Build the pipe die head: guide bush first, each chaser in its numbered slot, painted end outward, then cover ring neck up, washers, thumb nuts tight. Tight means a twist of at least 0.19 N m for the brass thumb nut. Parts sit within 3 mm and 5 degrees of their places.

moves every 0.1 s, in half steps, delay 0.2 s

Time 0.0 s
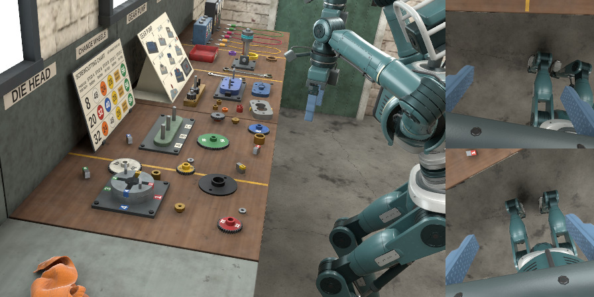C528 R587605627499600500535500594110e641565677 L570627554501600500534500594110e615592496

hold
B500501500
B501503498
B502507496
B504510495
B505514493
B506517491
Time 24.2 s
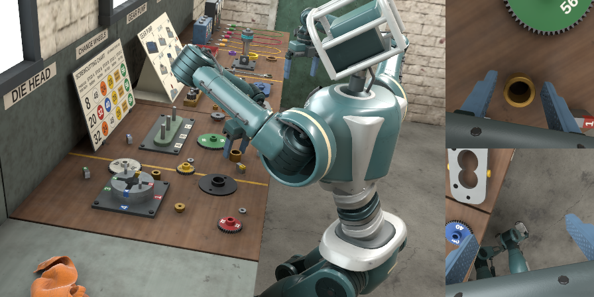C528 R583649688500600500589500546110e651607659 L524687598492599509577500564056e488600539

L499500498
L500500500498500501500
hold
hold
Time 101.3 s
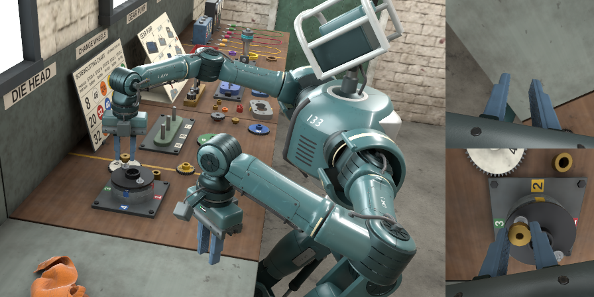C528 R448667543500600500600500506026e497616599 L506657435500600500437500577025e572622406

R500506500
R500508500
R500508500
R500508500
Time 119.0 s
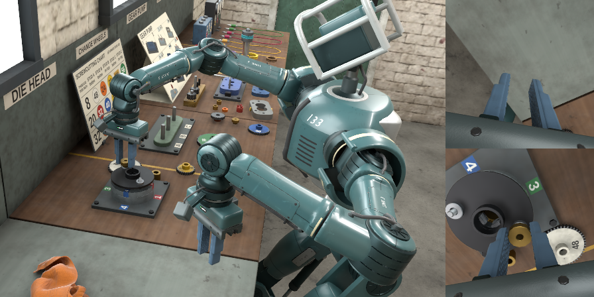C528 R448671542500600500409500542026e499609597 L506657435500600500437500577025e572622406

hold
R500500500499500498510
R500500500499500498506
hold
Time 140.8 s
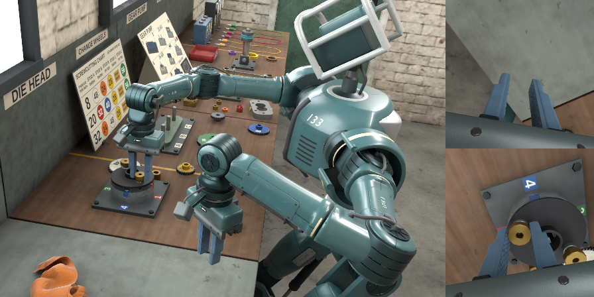C528 R460671526500600500403500523028e496627591 L506657435500600500437500577025e572622406

hold
R500500500500492500500
R500500500500454500500
R500500500500412500500
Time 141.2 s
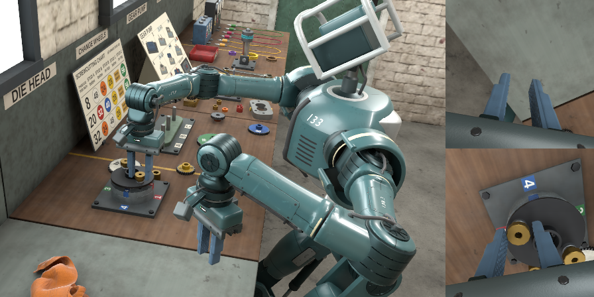C528 R460671526500600500402500521032e496627591 L506657435500600500437500577025e572622406

R502500499500390500500
R502500499500384500500
R500500500498384501500
R498500501498386501500
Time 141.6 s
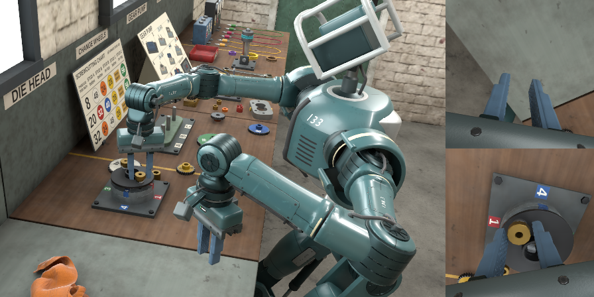C528 R460671526500600500412500452032e496627591 L506657435500600500437500577025e572622406

R500500500499386503500
R500500500501384502500
R500500500501384502500
R500500500500386500500
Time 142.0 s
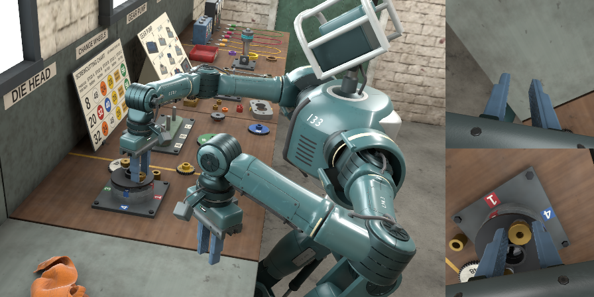C528 R460671526500600500476500403032e496627591 L506657435500600500437500577025e572622406

R500500500498386501500
R500500500498386501500
R500500500500384500500
R499500498500384500500
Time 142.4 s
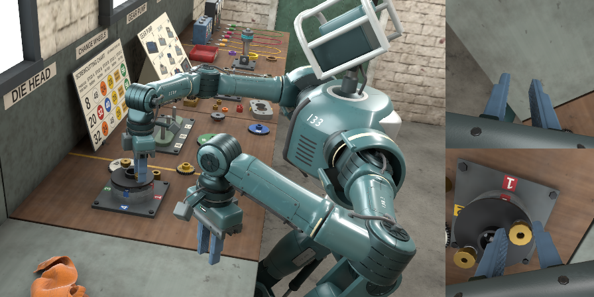C528 R460671526500600500554500416032e496627591 L506657435500600500437500577025e572622406

R499500498498384501500
R502500499498386501500
R500500500501386502500
R500500500501386502500
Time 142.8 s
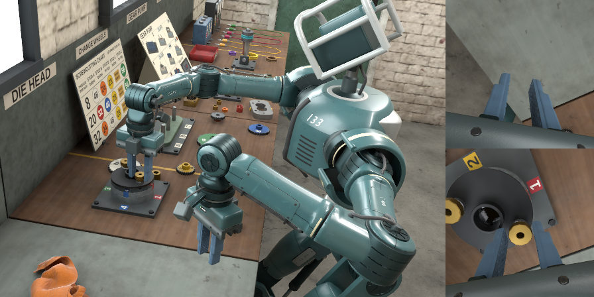C528 R460671526500600500599500483032e496626591 L506657435500600500437500577025e572622406

R500500500500384500500
R500500500498384501500
R500500500498386501500
R500500500500384500500
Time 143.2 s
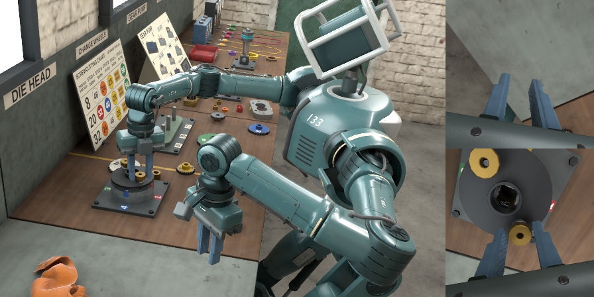C528 R460671526500600500580500560032e496626591 L506657435500600500437500577025e572622406

R500500500500386500500
R500500500500386500500
R500500500500384500500
R502500499501384502500
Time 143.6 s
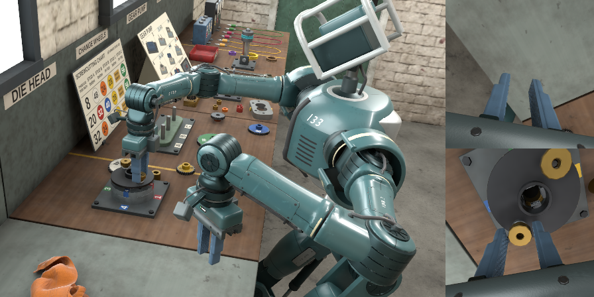C528 R460671526500600500510500600032e496626591 L506657435500600500437500577025e572622406

R502500499498384501500
R500500500498394501500
R498500501500432500500
hold
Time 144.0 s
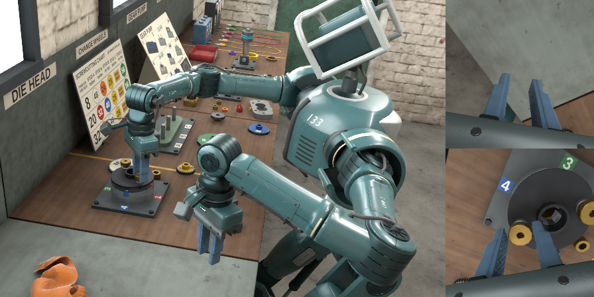C528 R460671526500600500441500581032e496626591 L506657435500600500437500577025e572622406

R500500500500496500500
hold
R500500500500500500468
hold
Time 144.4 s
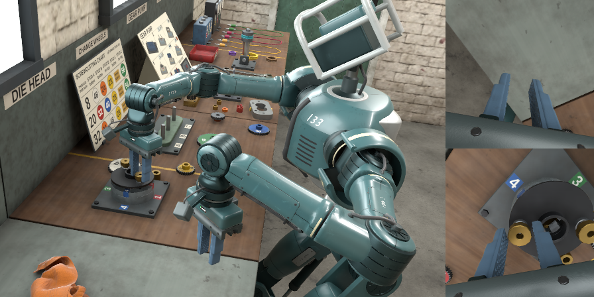C528 R460671526500600500426500567032e496626591 L506657435500600500437500577025e572622406

hold
hold
R500500500500508500500
R500500500500546500500
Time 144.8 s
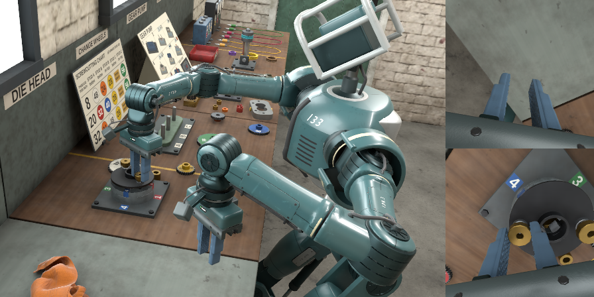C528 R460671526500600500426500567026e496626591 L506657435500600500437500577025e572622406

R500500500500588500500
R500500500500610500500
R500500500502614499500
R500500500502616499500
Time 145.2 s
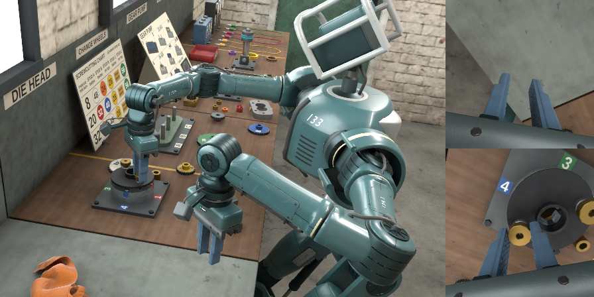C528 R460671526500600500459500591026e496626591 L506657435500600500437500577025e572622406

R500500500501616497500
R500500500501614497500
R500500500501614497500
R500500500502616499500
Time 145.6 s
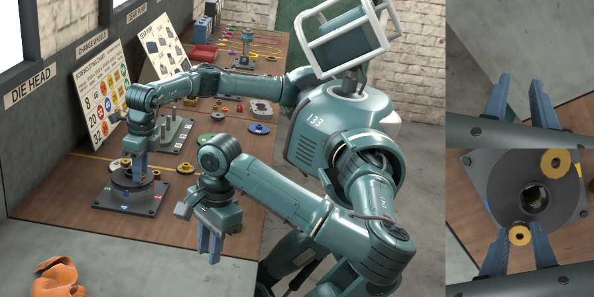C528 R460671526500600500549500587026e496626591 L506657435500600500437500577025e572622406

R500500500502614499500
R500500500501616497500
R500500500501614497500
R500500500501616497500
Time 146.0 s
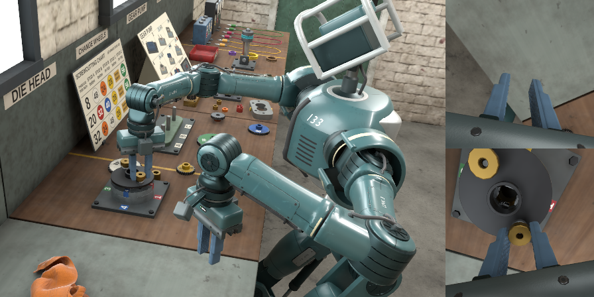C528 R460671526499600500597501524026e496626591 L506657435500600500437500577025e572622406

R500500500501616497500
R500500500501614497500e500510496
R500500500499616498500
R500500500499616498500
